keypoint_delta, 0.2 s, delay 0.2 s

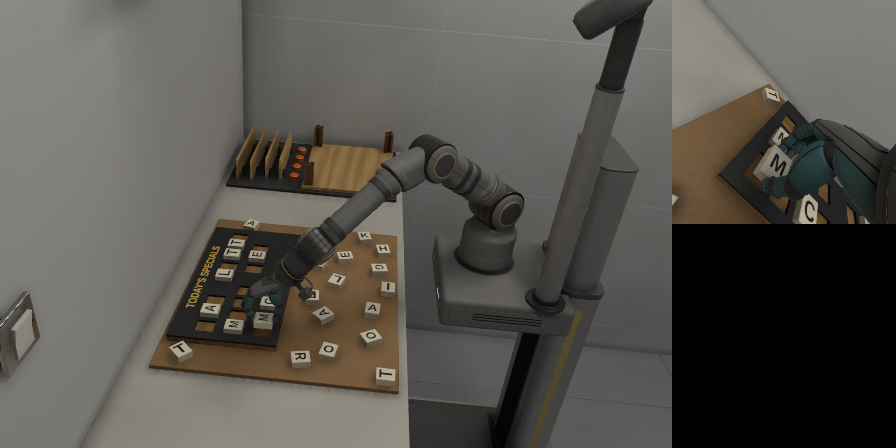R -102 870 1031, 1 100 0, -100 1 7, 34, tips 13 15 105, 19 61 105, 3 62 105. Base. Camera 939, 3 52 86, 100 -6 0

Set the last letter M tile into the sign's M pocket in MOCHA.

R498518501485500499514500497t502526492i498483495m501490497 B500500500
